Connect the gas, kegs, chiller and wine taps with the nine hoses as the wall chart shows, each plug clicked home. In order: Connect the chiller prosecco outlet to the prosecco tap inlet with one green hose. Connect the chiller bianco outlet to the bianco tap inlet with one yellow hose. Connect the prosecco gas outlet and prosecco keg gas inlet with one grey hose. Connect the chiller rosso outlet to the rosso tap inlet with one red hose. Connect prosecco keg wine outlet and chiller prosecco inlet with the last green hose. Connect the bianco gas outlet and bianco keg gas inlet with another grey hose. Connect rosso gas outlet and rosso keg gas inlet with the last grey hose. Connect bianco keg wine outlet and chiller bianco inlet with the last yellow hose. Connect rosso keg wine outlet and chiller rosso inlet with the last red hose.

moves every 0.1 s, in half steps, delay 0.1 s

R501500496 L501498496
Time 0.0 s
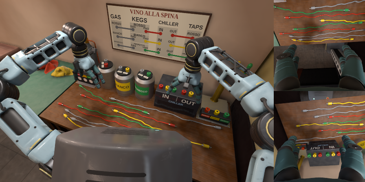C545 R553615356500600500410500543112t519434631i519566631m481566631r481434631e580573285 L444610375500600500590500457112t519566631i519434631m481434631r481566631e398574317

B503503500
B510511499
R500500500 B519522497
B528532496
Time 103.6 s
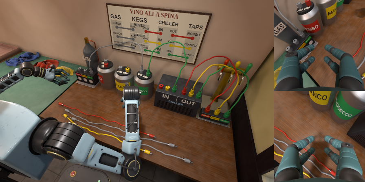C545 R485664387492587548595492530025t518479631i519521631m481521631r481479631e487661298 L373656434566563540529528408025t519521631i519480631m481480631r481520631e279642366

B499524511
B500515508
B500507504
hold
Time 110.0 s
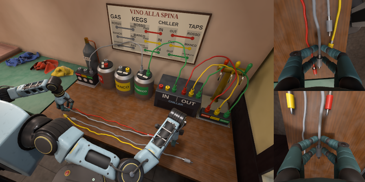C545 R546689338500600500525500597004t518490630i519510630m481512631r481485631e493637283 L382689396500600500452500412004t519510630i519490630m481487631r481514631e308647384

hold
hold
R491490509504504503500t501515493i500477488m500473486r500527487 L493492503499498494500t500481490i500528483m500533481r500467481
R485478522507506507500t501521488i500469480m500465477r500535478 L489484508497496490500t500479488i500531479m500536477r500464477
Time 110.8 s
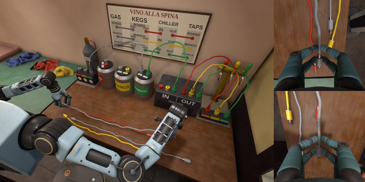C545 R540680349490599511534493594004t518490630i519510630m481512631r481486631e495636287 L378682401516599496460502408003t519510630i519490630m481487631r481513631e298646382

R438402608534528533500 L452428552483474449500
R435400610536530534500e513484534 L450426553484472447500
R435400612536530534500 L450424553485472447500
R433402611536530534500 L450424551485472447500
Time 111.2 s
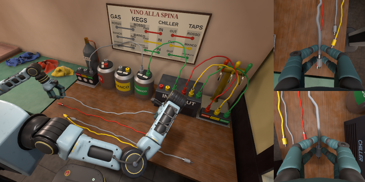C545 R530664368476592531552484584004t518490630i519510630m481512631r481486631e497633293 L371669410545589491476503403003t519510630i519490630m481487631r481513631e284644376

R429402611537532534500 L459426549488470446500
R423406610539534534500 L467428548490466446500
R414412607541538534500 L478432543495460449500
R406416603544542533500 L490434539499454449500
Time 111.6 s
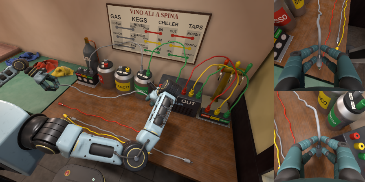C545 R518648388469578555570480569004t518491630i519510630m481512631r481486631e497635297 L366657418571570498495501400003t519510630i519490630m481487631r481513631e275644369

R398420602544546533500 L501436535501450450500
R394422600544548533500e476552511 L510436530503448450500
R390424599546548531500 L512436530505446450500
R388426599546550531500 L516440531507446451500
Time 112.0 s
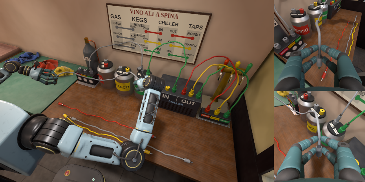C545 R501635406476557578589480542004t518491630i519510630m481512631r481486631e494642300 L367646425585548522525500403003t519510630i519490630m481487631r481513631e270646362

R388432601546550531500 L514446530507446453500
R388440605544548531500 L511456532508450457500
R387458609542546528500e457556587 L507472537509456463500
R389474611541546526500 L504490545511462469500
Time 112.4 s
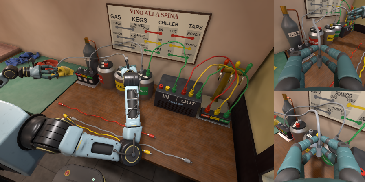C545 R484626424494534594599490510004t518491630i519510630m481512631r481486631e490648308 L369637431584525549551495414003t519510630i519490630m481487631r481513631e270651356

R398488604535540521500 L506508557509470477500
R411496594530534518500 L510520572508480485500
R437500572522524513500 L521526588505490491500
R460502551515516508500 L534526602503498494500
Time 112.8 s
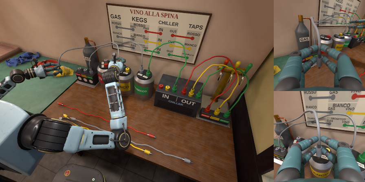C545 R470624440511519598599502489004t518491630i519510630m481512631r481486631e475660326 L371639443578514560562492422003t519510630i519490630m481487631r481513631e278658358

R483502532 L546522614502506498500
R497502522504504501500 L551520621502510500500
R503504519 L555520621502510500500
R507506521504500499500 L556524615504510499500
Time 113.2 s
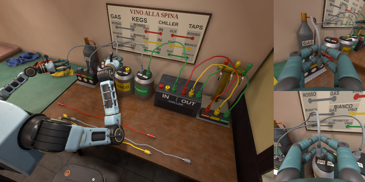C545 R468625446514515598599503485004t518491630i519510630m481512631r481486631e470661331 L378643464581512557558492419003t519510630i519490630m481487631r481513631e290655371

R508510529508500497500 L558530599508508497500
R507512537513500496500 L559536579512506498500
R506516541517500494500 L557540555515504496500
R506518541517500492500 L549540536517502496500
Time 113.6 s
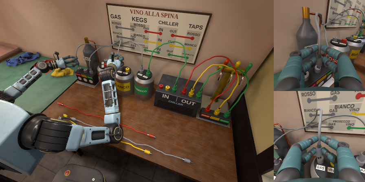C545 R469627452514510599599502485004t518491630i519510630m481512631r481486631e468662333 L387648479584507554555495416003t519510630i519490630m481487631r481513631e309653380

R505514533515500494500 L540534520515500496500
R503510523511500496500 L529524510510500497500
L518514505
R497502504
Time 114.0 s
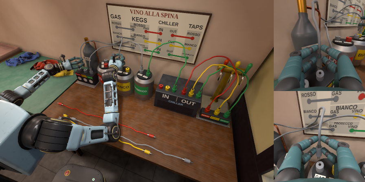C545 R470629457515502599599501485004t518491630i519510630m481512631r481486631e465663334 L392653482584502554554500416003t519510630i519490630m481487631r481513631e318653381

hold
hold
hold
hold
hold
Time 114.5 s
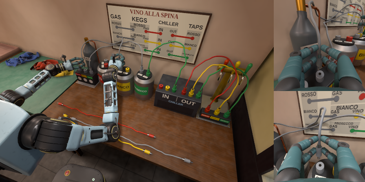C545 R470629457515502599599501485004t518491630i519510630m481512631r481486631e465663334 L393653482584502554554500416003t519510630i519490630m481487631r481513631e319653381

R501498496
L499496494
R503498496
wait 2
R498498498
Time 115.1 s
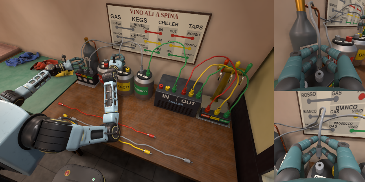C545 R470629457515502599599501485004t518491630i519510630m481512631r481486631e465663334 L393653482584502554554500416003t519510630i519490630m481487631r481513631e319653380

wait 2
R499504496500500498500 L499502496
R499512494499500496500e507500493 L497508495
R499522492499500494500 L497518495498500502500
R497528490499500494500 L497524495
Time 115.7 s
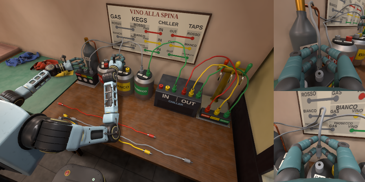C545 R470631457515502599599499485004t518491630i519510630m481512631r481486631e466663333 L393654482584502554554500416003t519510630i519490630m481487631r481513631e319653380

R497530492 L497528495498500502500
R499532496 L497530495
R500530500 L498530498
R500530502 L500530500
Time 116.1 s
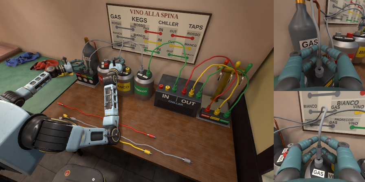C545 R470636456515502599599497485004t518491630i519510630m481512631r481486631e465665331 L392659482584503554554500416003t519510630i519490630m481487631r481513631e320654380

R500532502 L501530504
R501536506 L501538504
R503534508 L503536507
R503536508 L503536507
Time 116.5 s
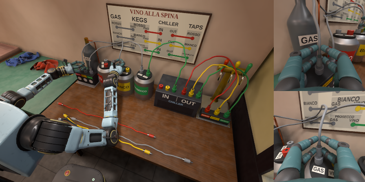C545 R470639456515500599599497485004t518491630i519510630m481512631r481486631e463666330 L392662482584502554554500416003t519510630i519490630m481487631r481513631e323652381

R504536511 L503534508
R503528510 L503526507
R501516506 L501516504
R500506502 L500508502
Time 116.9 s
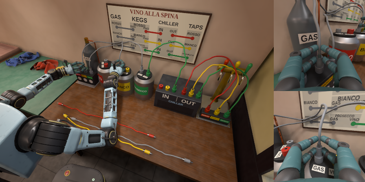C545 R470640456515500599599496485004t518491630i519510630m481512631r481486631e463666330 L392663482584502554554500416003t519510630i519490630m481488631r481513631e324652381

R500504502 L500506500
R500504502496500501500
L500506500
hold
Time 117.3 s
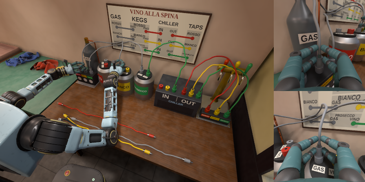C545 R470640456515502599599497485004t518491630i519510630m481512631r481486631e463666330 L392663482584503554554500416003t519510630i519490630m481488631r481514631e322654380

R500506500
hold
R500504500t501519489i500471482m500467479r500533480 L500504500t500481490i500529482m500533480r500467480
R500500500t501508495i500485492m500482490r500519491 L500500500t500492496i500514492m500518491r500481491
R502498500t501494500i500503499m500501498r500501498 Lt500506501i500496500m500499499r500500499
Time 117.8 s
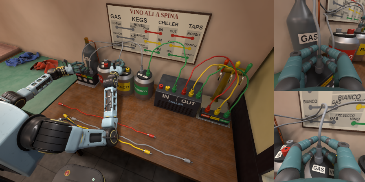C545 R470640456515502599599497485004t518490630i519510630m481512631r481486631e464666330 L392662482584503554554499416004t519510630i519490630m481487631r481514631e322654380

Rt500489501i500511501m500508500r500494500 Lt500511501i500489501m500492500r500507500
R499498492t500488502i500513502m500509500r500493500 L495498495t500512502i500487502m500491500r500507500
R497496477t500492502m500509501r500494501e508502485 L484496487t500508501i500490501m500491500r500507500
R489490452496502501500t500497500i500504501m500504500e511506469 L469492475500500498500t500502500i500496500m500496500r500503500
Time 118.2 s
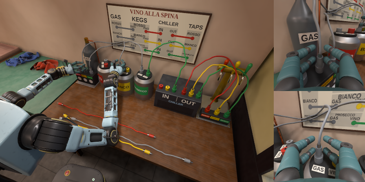C545 R470640455515503599599497485026t518479631i519520631m481520631r481480631e464666329 L392663482584504554554499416025t519521631i519480631m481480631r481520631e321655379

R479480422488506502500m500501500r500499500 L455490461503500496500i500499500m500499500
R477472396475510502500t500501500i500499500m500499500 L453490451t500499500m500501500r500499500e443534463
R480468378463512503500r500501500 L456492445503502496500e441532461
R499474370452510497500 L468494443500508500500
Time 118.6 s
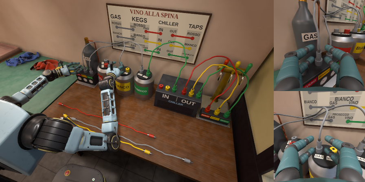C545 R468636440519514597598496481026t518479631i519521631m481521631r481479631e467667321 L384661475584502554554499416026t519521631i519479631m481479631r481521631e311661373

R525486370445504490500 L482500443493514507500i500501500
R557502375442496481500 L492504442487520516500
R584518381441486473500 L499512441480524525500
R602528386440480469500 L499516439477528531500
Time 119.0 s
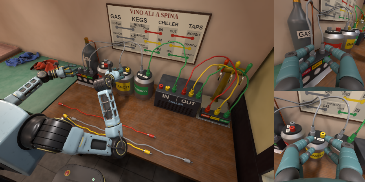C545 R475636419521541588597482485025t518479631i519521631m481521631r481479631e479661312 L382662465588511546546498411025t519520631i519479631m481479631r481521631e301661371

R611532389440476467500 L499518439475530535500
R613532391440476465500 L499518439475532535500
R615532392442474465500 L499518441472532536500
R615532392442474465500 L499518441472532536500
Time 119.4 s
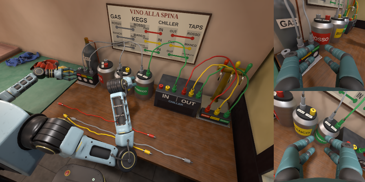C545 R494643401521565573592462508025t518479631i519521631m481521631r481479631e488651298 L383666455590534527531492405025t519520631i519480631m481479631r481521631e295655374

R615534392440476467500 L499516441474532537500
R613536389442476467500 L501518439476530537500
R611540389444474470500 L503518436478530539500
R607546388449472476500 L509522425484530540500
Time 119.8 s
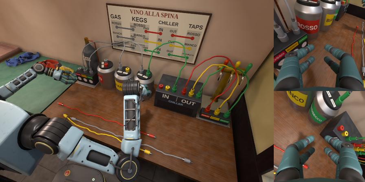C545 R513650382525581553581452535025t518479631i519521631m481521631r481479631e490647290 L383670444583555505517484403025t519520631i519480631m481479631r481521631e294649378

R604552386452470485500 L517524412494532544500
R598562385458470494500 L523528396503532547500
R594568382462468500500 L531530385511532550500
R590574382465466505500 L534530378515534553500e517482519
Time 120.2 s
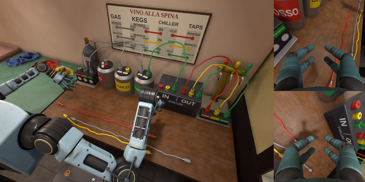C545 R530660363522591536570460559025t518479631i519521631m481521631r481479631e488646283 L386675428565575492504486401025t519520631i519480631m481479631r481521631e295646380

R588576380466466509500 L536532376518534553500
R588576382466466509500 L537534374519534551500
R588576382468466510500 L537534374519534551500
R586576381468466510500 L537534374519534551500
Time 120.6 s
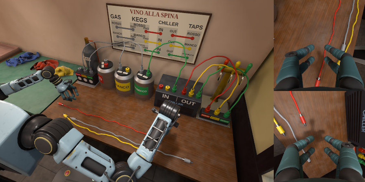C545 R545673344510597522557476579025t518479631i519521631m481521631r481479631e489643280 L392681407538592491488495401025t519520631i519480631m481479631r481521631e301644384

R584578383468466510500 L537536374519534551500
R579576390471470508500 L534536382517530547500
R569572405473474506500 L529540397516526541500
R551562425479480505500 L521536422511520532500
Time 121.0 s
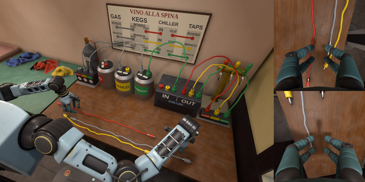C545 R558686325502600507542493590025t518479631i519521631m481521631r481479631e492637281 L398688387510600497471500404025t519520631i519480631m481479631r481521631e316644386

R534548448486486502500 L512532447507514521500
R518530470492492501500 L506522471
R506514485 L500514486501504504500
hold
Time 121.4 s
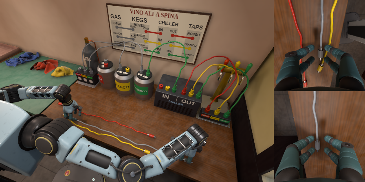C545 R563692319500600500537500593025t518479631i519521631m481521631r481479631e494635284 L399693381500600500465500406025t519520631i519480631m481479631r481521631e323645385

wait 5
R496498499 L498500500
hold
L498500500
hold
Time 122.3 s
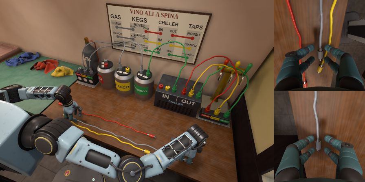C545 R563693319500600500537500593025t518479631i519521631m481521631r481479631e494635284 L399693380500600500464500407025t519520631i519480631m481479631r481521631e323645385

hold
R497504495500496498500 L498504500500508500500
R495510493500490498500e501498494 L500510498500516500500
R495518491500488500500 L500520498500520500500
R495520491500488500500 L500528498500520500500
R497520493 L500528498500514500500
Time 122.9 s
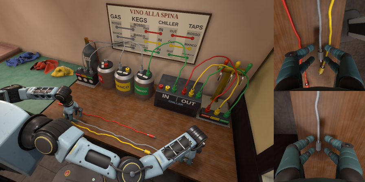C545 R563695318500600500532500595025t518479631i519521631m481521631r481479631e494635283 L400695380500600500457500410025t519520631i519480631m481479631r481521631e323646385

R496516497 L500524500
R496512499 L501514506
R496512499 L502506512
R498510498 L503504510
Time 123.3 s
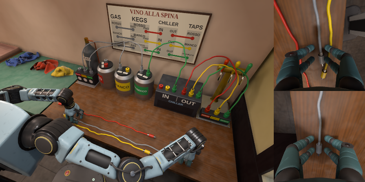C545 R563698318500600500530500596025t518479631i519521631m481521631r481479631e494636284 L400699381499600500453500412025t519520631i519480631m481479631r481521631e324646385

R498508498 L501506506
R498508498 L500508502e502496502
R498508500 L498510502r500498500
R498506500 L498510502
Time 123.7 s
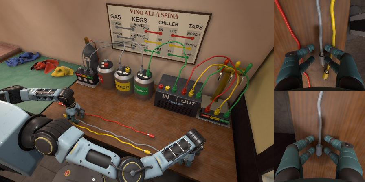C545 R563700317500600500530500596025t518479631i519521631m481521631r481479631e494636284 L401700382499600500453500412025t519520631i519480631m481479631r481522631e324646385

hold
Lr500497501
hold
Lr500496501
